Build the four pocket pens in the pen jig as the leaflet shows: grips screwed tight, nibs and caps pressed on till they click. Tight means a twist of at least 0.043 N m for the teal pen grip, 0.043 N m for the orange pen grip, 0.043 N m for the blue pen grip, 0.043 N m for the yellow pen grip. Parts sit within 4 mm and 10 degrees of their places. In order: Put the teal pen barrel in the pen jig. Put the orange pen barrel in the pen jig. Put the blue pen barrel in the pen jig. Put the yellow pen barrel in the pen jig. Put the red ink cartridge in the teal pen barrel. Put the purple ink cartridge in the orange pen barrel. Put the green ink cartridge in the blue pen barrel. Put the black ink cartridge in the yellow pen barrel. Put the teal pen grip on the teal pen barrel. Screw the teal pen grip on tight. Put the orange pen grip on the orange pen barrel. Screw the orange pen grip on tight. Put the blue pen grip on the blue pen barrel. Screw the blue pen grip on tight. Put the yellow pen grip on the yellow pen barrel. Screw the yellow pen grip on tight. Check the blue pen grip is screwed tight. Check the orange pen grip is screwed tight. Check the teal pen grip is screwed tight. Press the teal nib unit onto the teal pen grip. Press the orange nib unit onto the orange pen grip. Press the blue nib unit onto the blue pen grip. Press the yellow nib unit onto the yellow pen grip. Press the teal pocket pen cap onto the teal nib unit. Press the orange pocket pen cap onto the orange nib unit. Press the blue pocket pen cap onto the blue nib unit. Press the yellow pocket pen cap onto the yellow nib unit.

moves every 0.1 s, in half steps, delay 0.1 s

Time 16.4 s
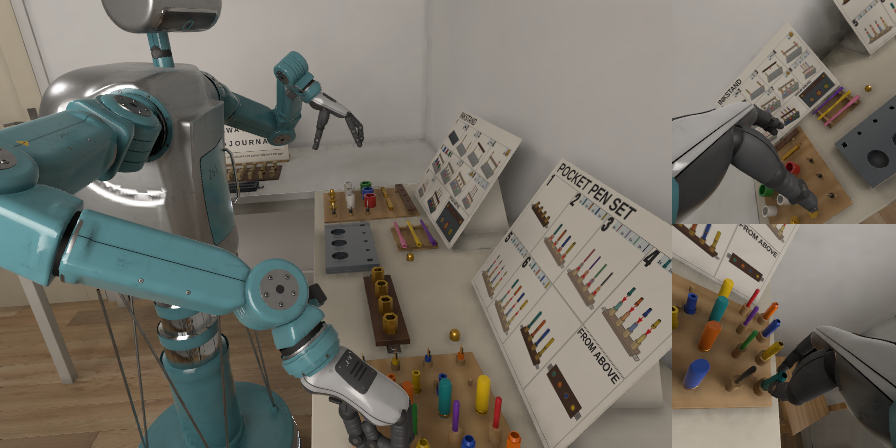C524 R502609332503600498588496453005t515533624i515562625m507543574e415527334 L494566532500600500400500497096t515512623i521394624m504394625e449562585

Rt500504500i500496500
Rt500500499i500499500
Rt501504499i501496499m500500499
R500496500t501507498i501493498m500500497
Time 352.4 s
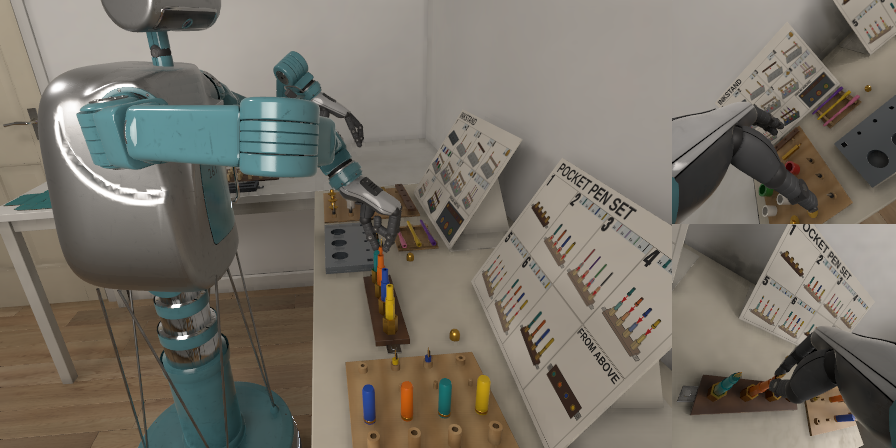C524 R513593431500600500588500453000t515536624i516555625m507545562e479526373 L494566532500600500400500497096t515512623i521394624m504394625e448562585

R500508500
R500510500
R500500500
hold
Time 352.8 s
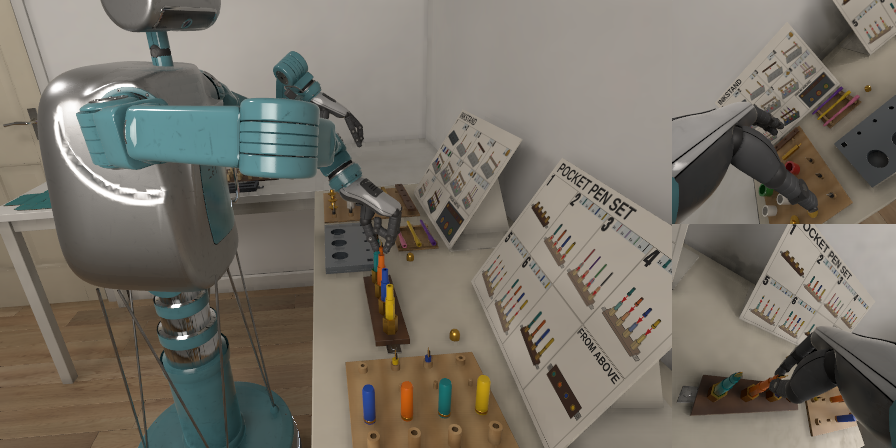C524 R513593431500600500588500453000t515536624i516555625m507545562e479526373 L494566532500600500400500497096t515512623i521394624m504394625e448562585

hold
hold
hold
hold
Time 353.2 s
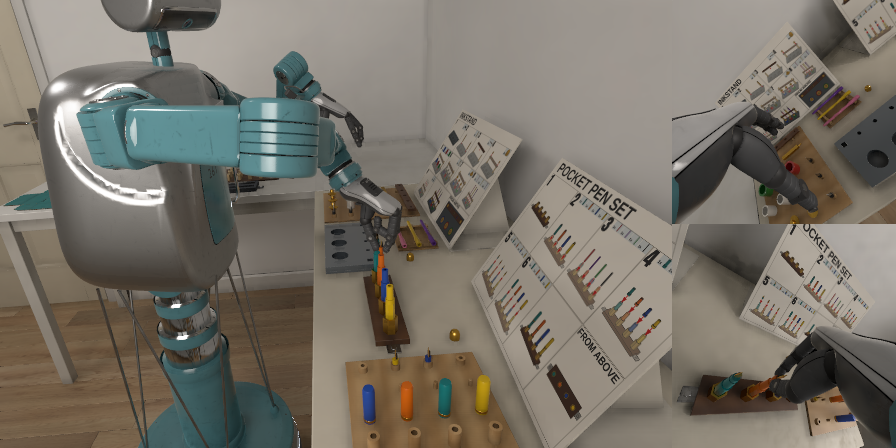C524 R513593431500600500588500453000t515536624i516555625m507545562e479526373 L494566532500600500400500497096t515512623i521394624m504394625e448562585

R500494500
R500486500
R500488500
hold
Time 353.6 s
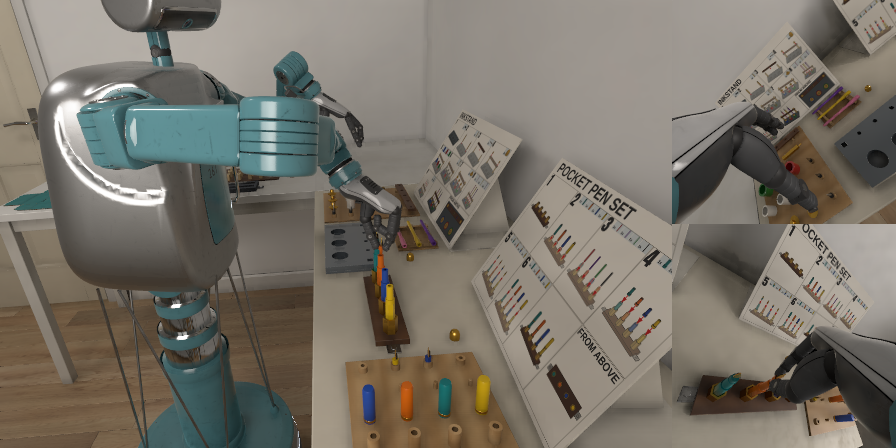C524 R513591431500600500588500453000t515536624i516555625m507545562e479525372 L494566532500600500400500497096t515512623i521394624m504394625e448562585

hold
hold
R500502500
R498506499
R499508497
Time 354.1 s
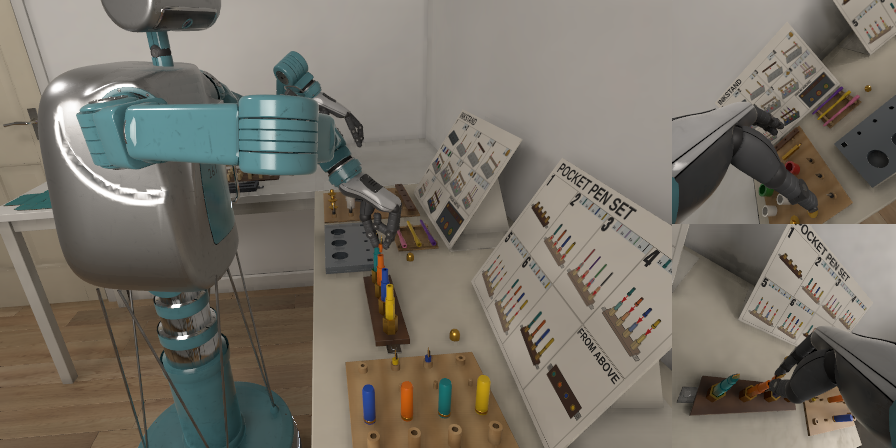C524 R513591431500600500588500453000t515536624i516555625m507545562e479526372 L494566532500600500400500497096t515512623i521394624m504394625e448562585

R501508498
R500506500
R500506500
R500506500
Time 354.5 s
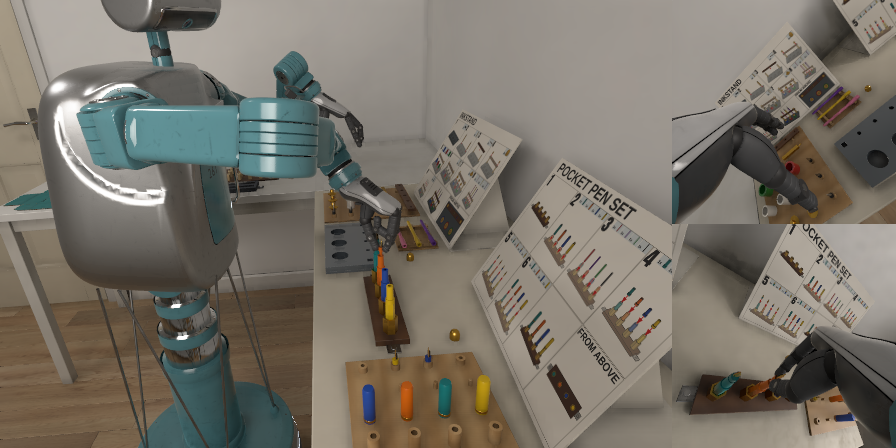C524 R513593430500600500588500453000t515536624i516555625m507545562e479526372 L494566532500600500400500497096t515512623i521394624m504394625e448562585

R500506500
R500506500
R500506500
R500506500
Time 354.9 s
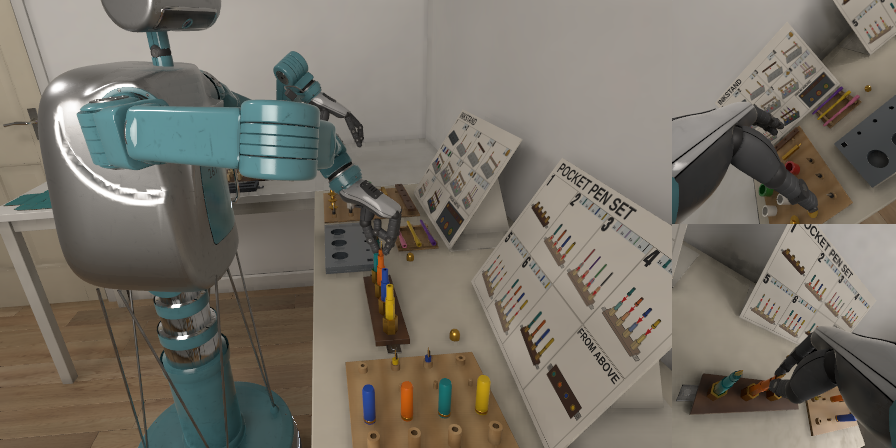C524 R513594430500600500588500453000t515536624i516555625m507545562e479527373 L494566532500600500400500497096t515512623i521394624m504394625e448562585

R500504500
R500504500
R500506500
R500506500
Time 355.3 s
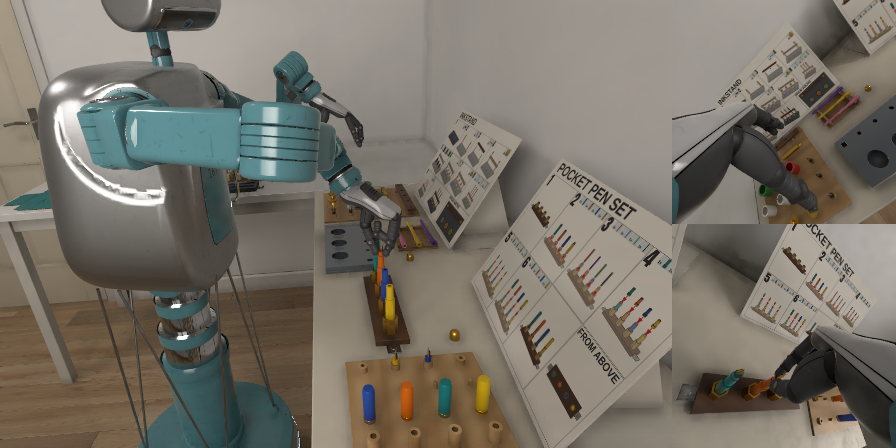C524 R513595430500600500588500453000t515536624i516555625m507545562e479528373 L494566532500600500400500497096t515512623i521394624m504394625e448562585

R500508500
hold
R500500500
hold
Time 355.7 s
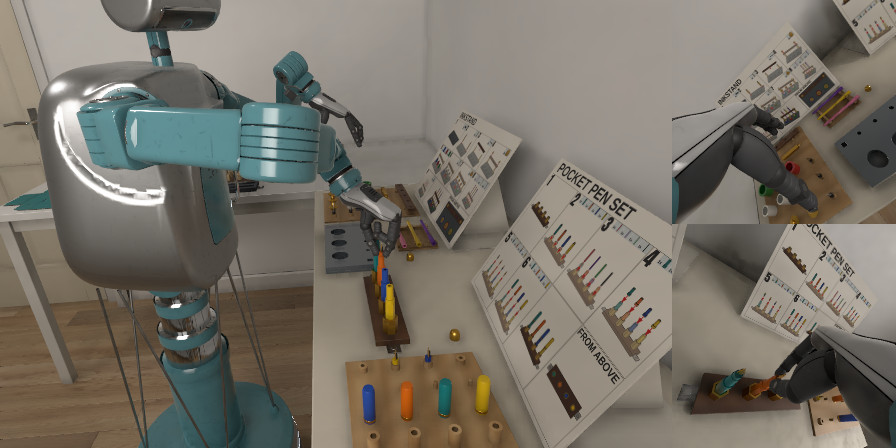C524 R513595430500600500588500453000t515536624i516555625m507545562e479528373 L494566532500600500400500497096t515512623i521394624m504394625e448562585

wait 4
R498500499t502508498i501492498
Rt500503499i500497499
R500500500t500499500i500501500
Rt500499500
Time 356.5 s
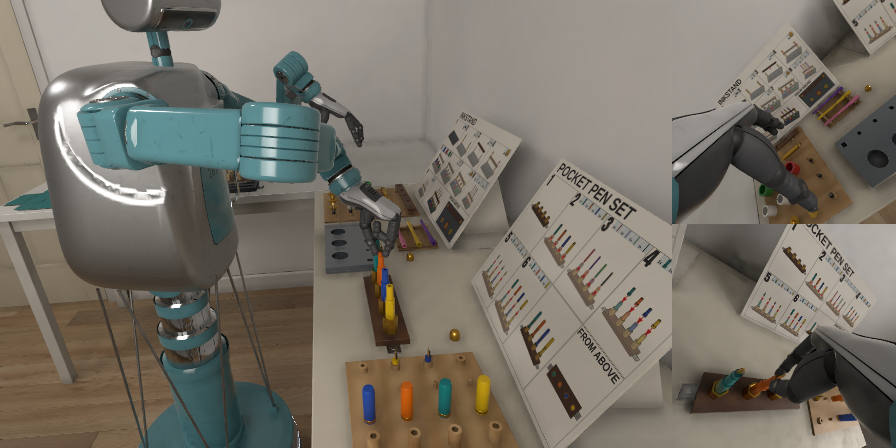C524 R513595430500600500588500453000t515535624i516556626m507545562e479528373 L494566532500600500400500497096t515512623i521394624m504394625e448562585

Rt500498500i500502500
R500496500t500498500i500502500
R500482500t500495500i499507500m500500502
R501464498
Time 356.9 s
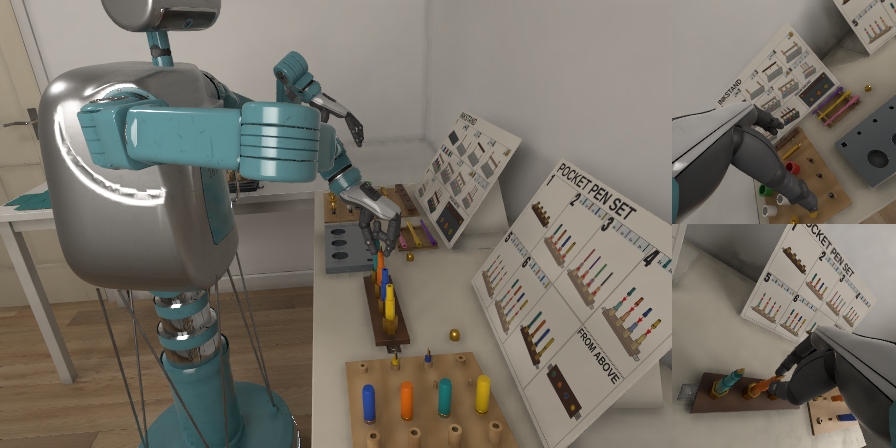C524 R513593430500600500588500453006t515532624i516559626m507545563e479527372 L494566532500600500400500497096t515512623i521394624m504394625e448562585

R501456494t500498500m500500505
R505458484m500499508
R512472459
R518488432m499501504
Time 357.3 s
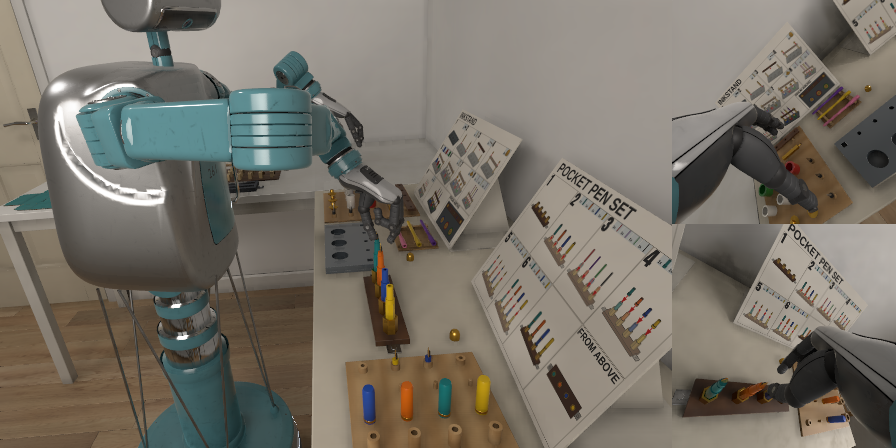C524 R514585426500600500588500453010t515529624i515564626m507544571e476522368 L494566532500600500400500497096t515512623i521394624m504394625e448562585

R523504412m499500502
R527516400m500500502
R529526397
R529532397m500500502
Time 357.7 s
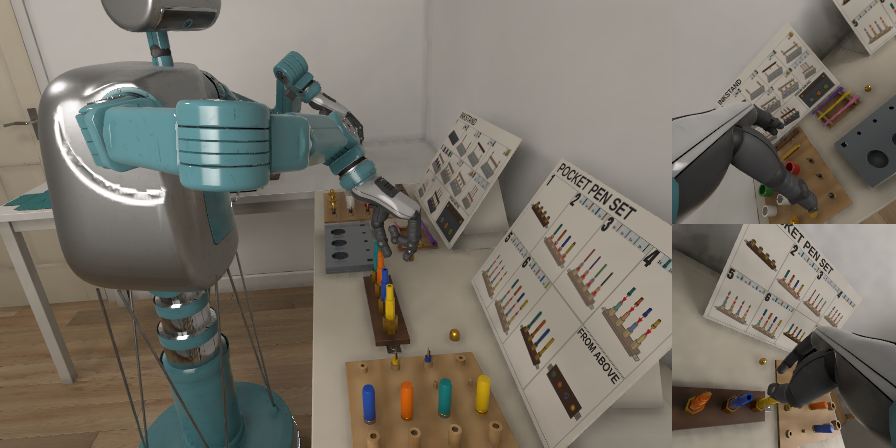C524 R520588405500600500588500453010t515529624i515564626m506544573e464524354 L494566532500600500400500497096t515512623i521394624m504394625e448562585

R527538400
R525544404
R521550420e466512476
R517552438
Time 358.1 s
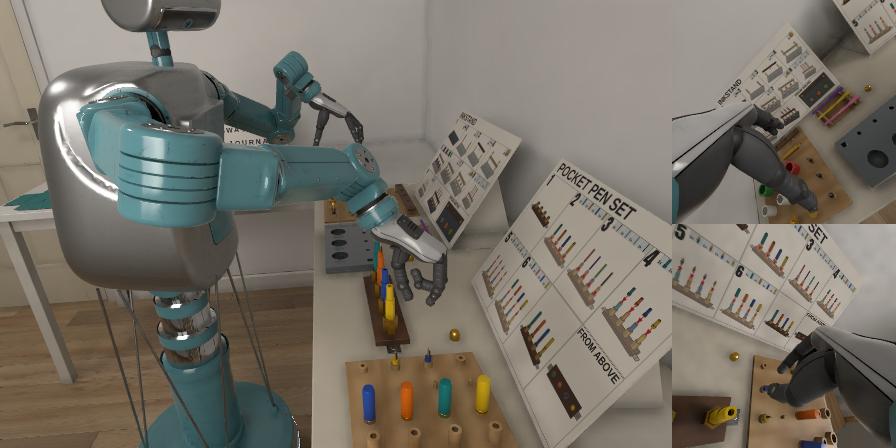C524 R525597385499600500588501453010t515529624i515564626m506544574e454528346 L494566532500600500400500497096t515512623i521394624m504394625e448562585

R511546465
R503536488500498500500
R500520500
hold
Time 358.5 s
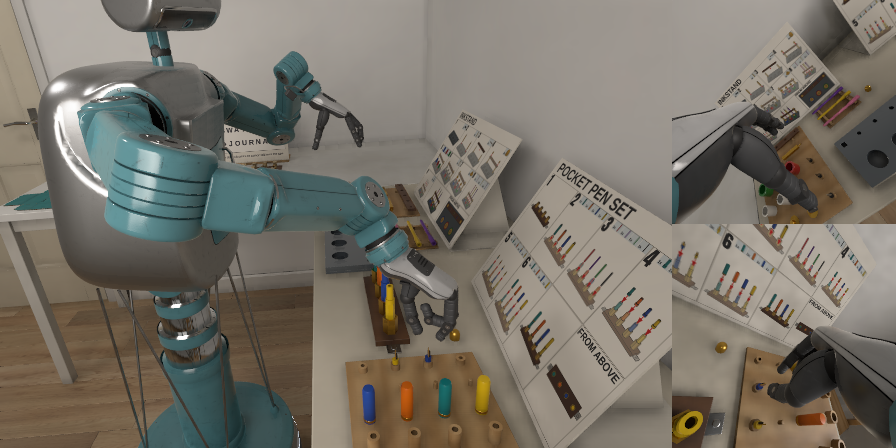C524 R526605380499600500589501454010t515530624i515564626m506544574e453530346 L494566532500600500400500497096t515512623i521394624m504394625e448562585

hold
hold
R500514500
R500528500
R500538500
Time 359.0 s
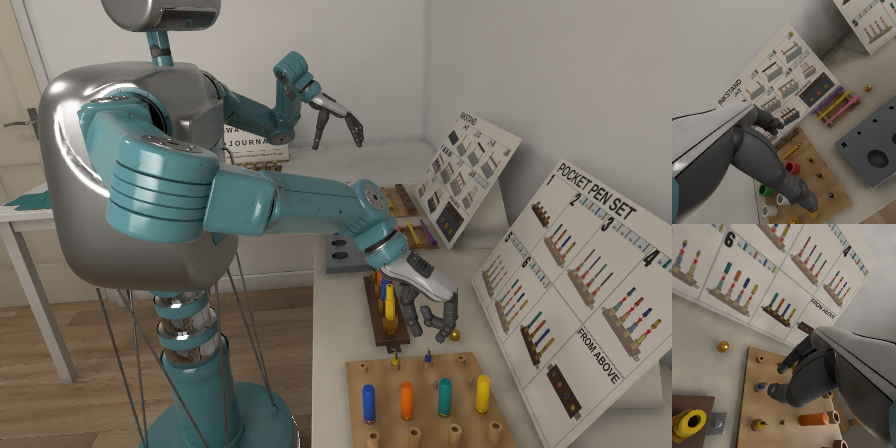C524 R526607380500600500589500454010t515530624i515564626m506544574e454532346 L494566532500600500400500497096t515512623i521394624m504394625e448562585

R502538501t500502501i500496500
R500534500t500504501i500494500
R500528500t500505500i500494500
R500518500t500506500i501493500
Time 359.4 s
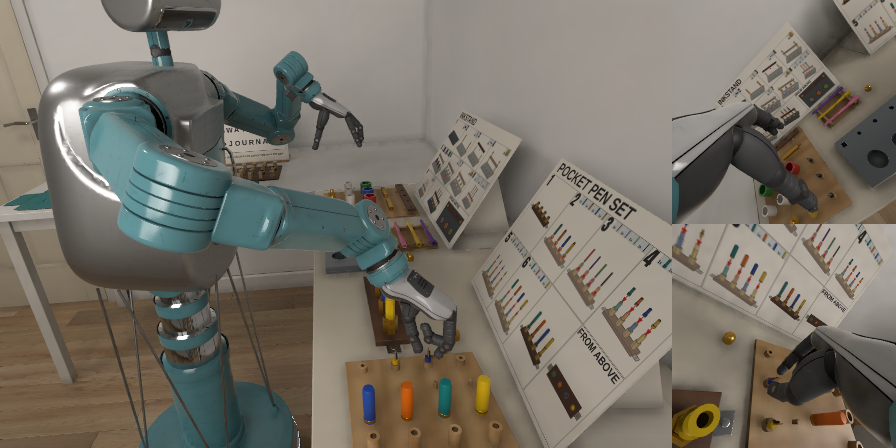C524 R527615380499600500589500454005t515532625i515560626m506544574e456535348 L494566532500600500400500497096t515512623i521394624m504394625e448562585

Rt500506500i501493500
Rt500501500
Rt501504498i501494497m500500499
Rt501509496i501491496m500500497
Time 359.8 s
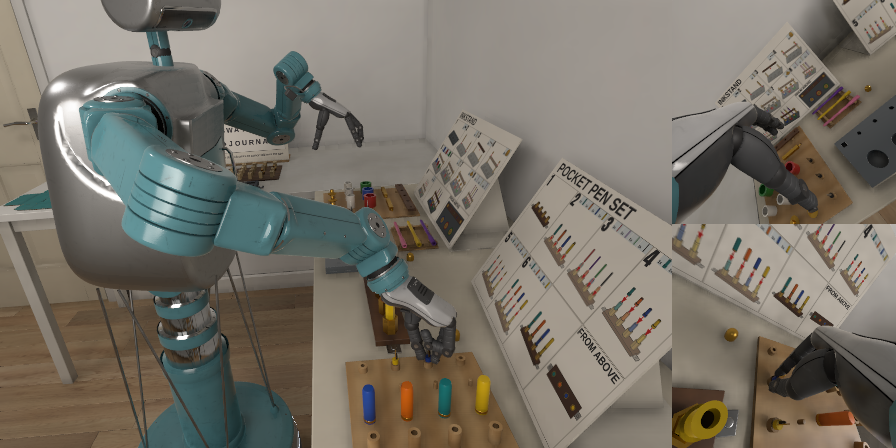C524 R527616381500600500589500454000t515534625i516555627m506544574e456535348 L494566532500600500400500497096t515512623i521394624m504394625e448562585

R500498500t502513495i502489495
R500482500t501512496i502490496m500500497
R498464503m500500497
R494444515m500500497
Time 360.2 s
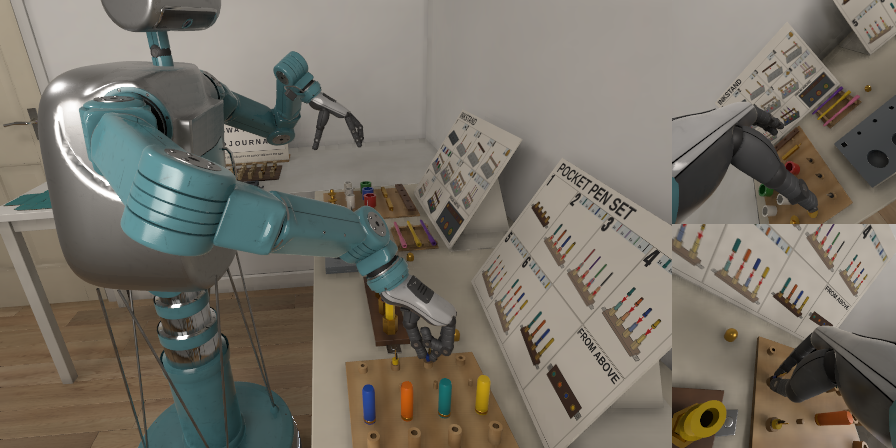C524 R527614380500600500589500454000t515537624i517553625m506544571e455533347 L494566532500600500400500497096t515512623i521394624m504394625e448562585

R488428532m500500497e499470497
R482426552
R475430567500502500500t503510497m500500497
R471438578
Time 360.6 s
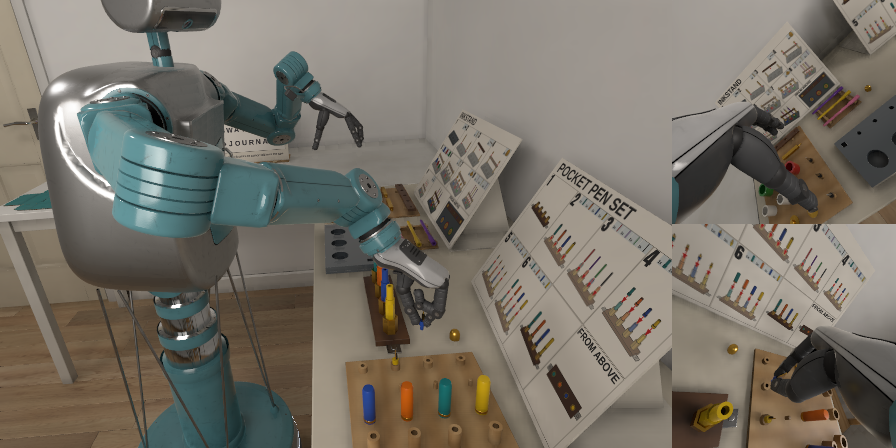C524 R523599389500600500589500453000t514537624i517553625m506544567e456528347 L494566532500600500400500497096t515512623i521394624m504394625e449562585

R470446584m500500497
R469458586
R470468584m500501498
R474484568
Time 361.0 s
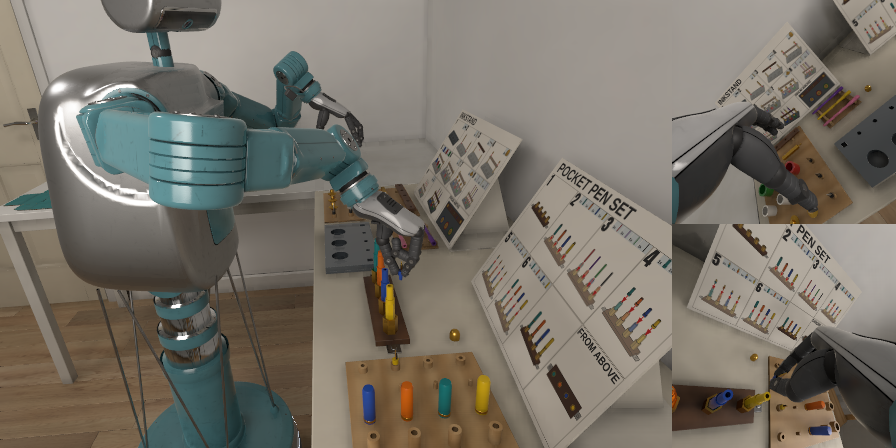C524 R517588407500600500588500453000t516537624i517553625m506544564e465525355 L494566532500600500400500497096t515512623i521394624m504394625e449562585

R482500552
R489516528e522500526
R496522511
R499516502
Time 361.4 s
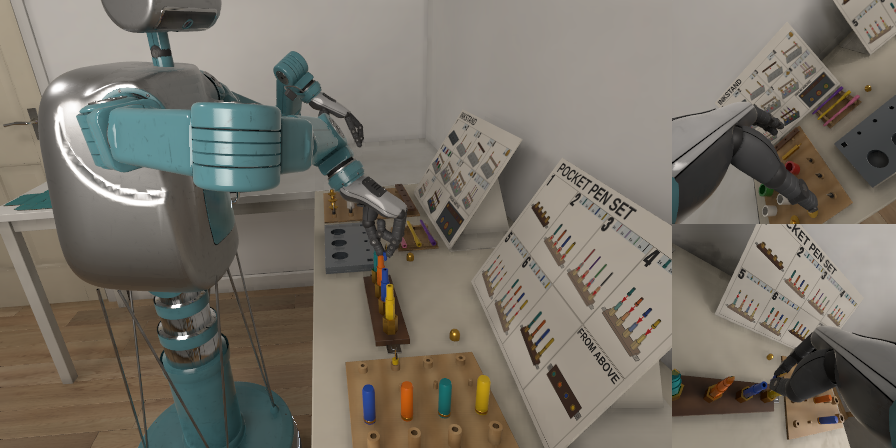C524 R514589416500600500588500453000t516537624i517553625m506545563e470525360 L494566532500600500400500497096t515512623i521394624m504394625e449562585

hold
hold
hold
R501502498
R502506497
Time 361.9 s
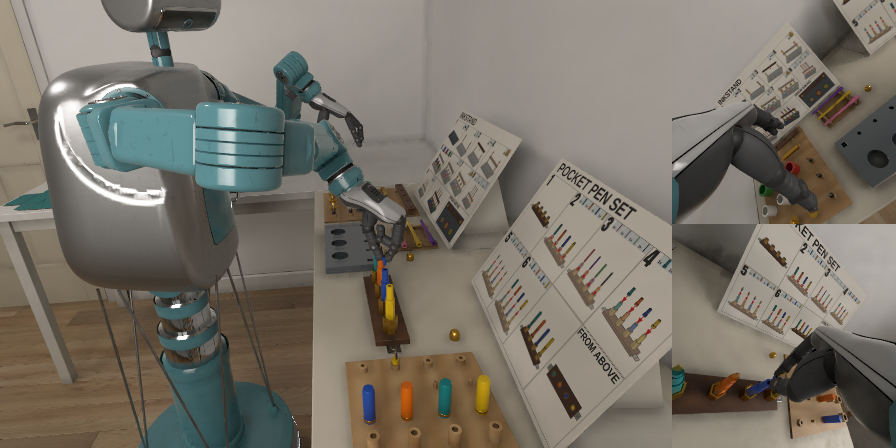C524 R514590416500600500588500453000t516537624i517553625m506545563e470525360 L494566532500600500400500497096t515512623i521394624m504394625e449562585

R502508497
R501506498
R500504500
R500504500
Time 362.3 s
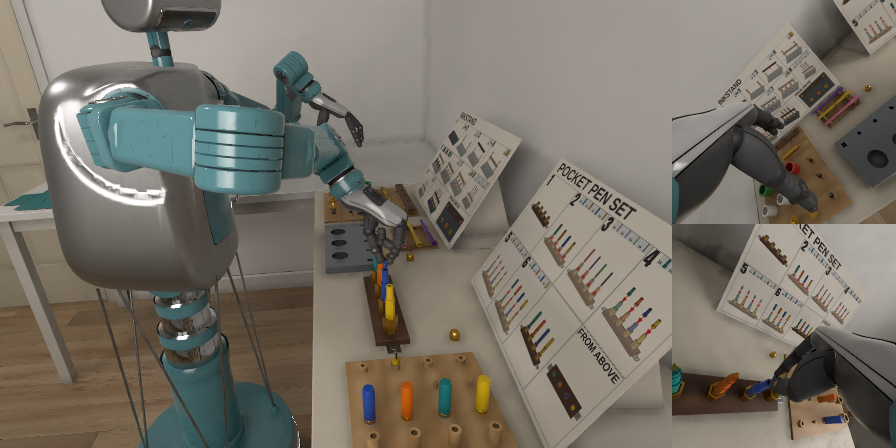C524 R514592416500600500588500453000t516537624i517553625m506545563e470526360 L494566532500600500400500497096t515512623i521394624m504394625e449562585

R500506500
R500506500
R500504500
R500506500
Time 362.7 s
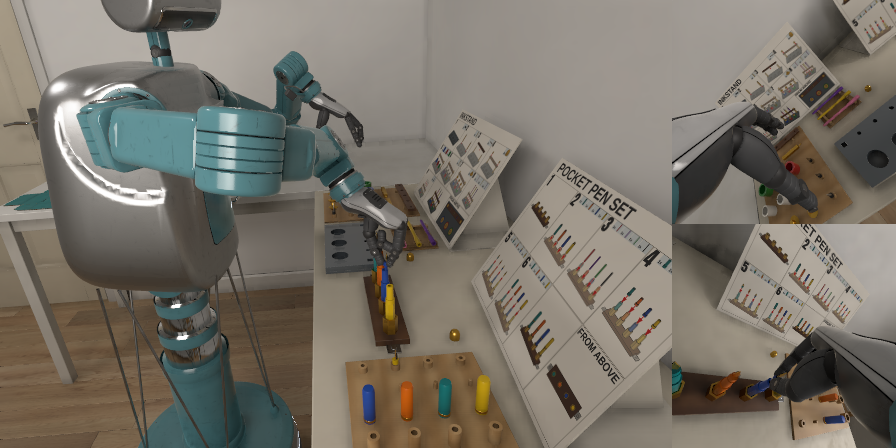C524 R514593416500600500588500453000t516537624i517553625m506545563e470526360 L494566532500600500400500497096t515512623i521394624m504394625e449562585

R500506500
R500508500
R502506501
R500506500
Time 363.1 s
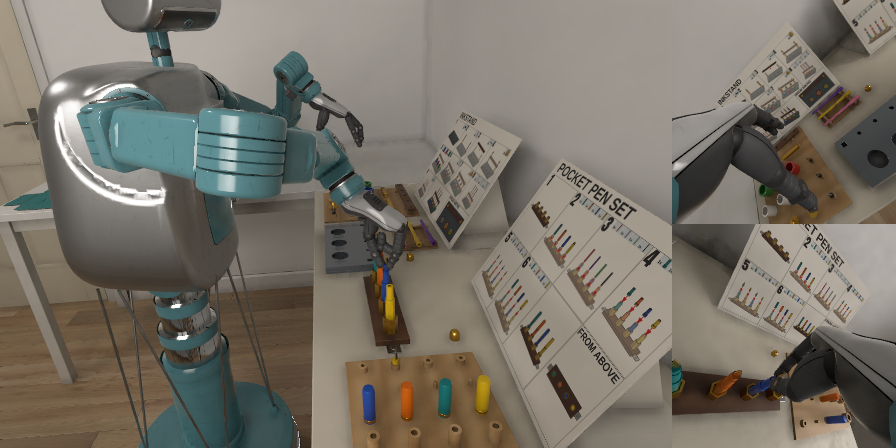C524 R514594416500600500588500453000t516537624i517553625m506545563e470527360 L494566532500600500400500497096t515512623i521394624m504394625e449562585

R500506500
R500504500
R500504500
R500506500
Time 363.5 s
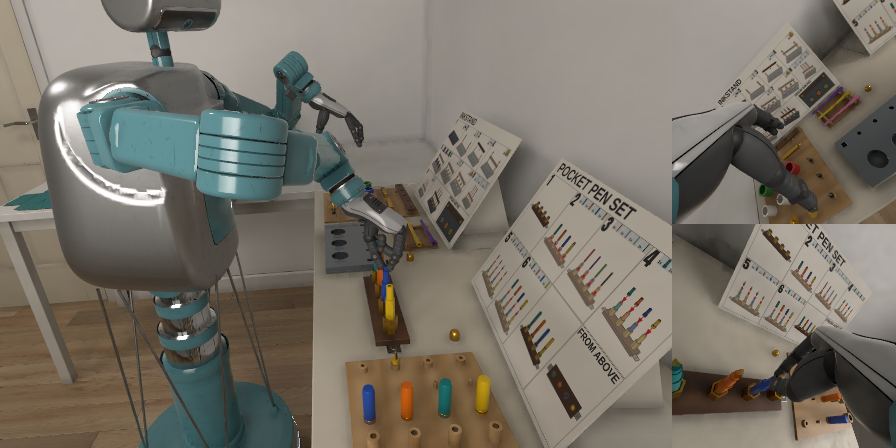C524 R514595416500600500588500453000t516537624i517553625m506545563e470527360 L494566532500600500400500497096t515512623i521394624m504394625e449562585

R500506500
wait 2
Rt501505499i500495499
Rt500501500i500499500
Rt500499500i500500499
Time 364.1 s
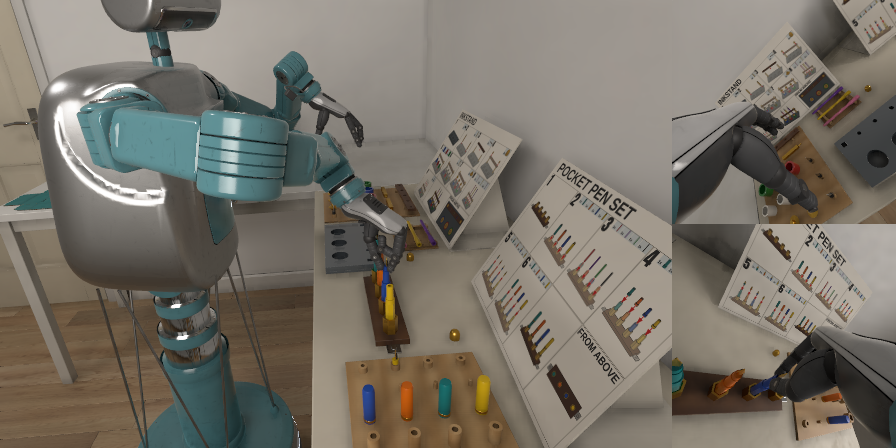C524 R514595416500600500588500453000t516536624i516555626m506545563e470528360 L494566532500600500400500497096t515512623i521394624m504394625e449562585

Rt500499499i500501499
Rt500499499i500501499
R500498500t500498500i500502500
R500482500t500494500i499508500m500498503
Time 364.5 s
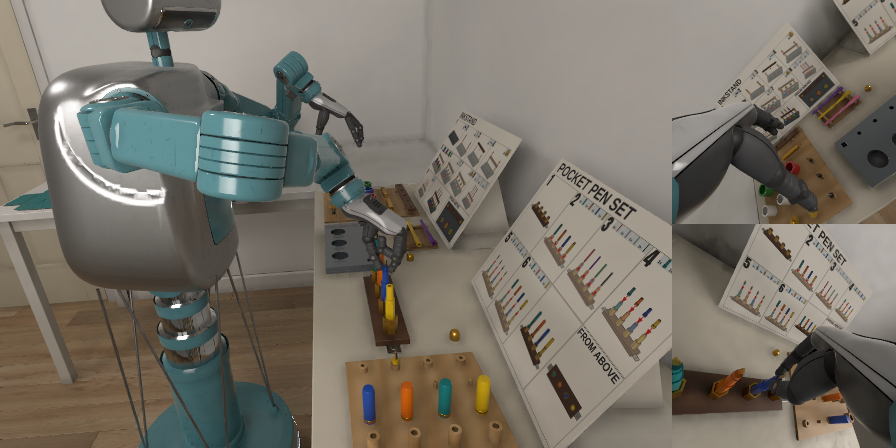C524 R514595416500600500588500453003t515534624i516557625m506545563e470528360 L494566532500600500400500497096t515512623i521394624m504394625e449562585

R500464500t500493500i499509500m500499504
R499456497t500496500i499506500m500498505
R499458490t500500501i499502500m500500506
R500476468m500500505
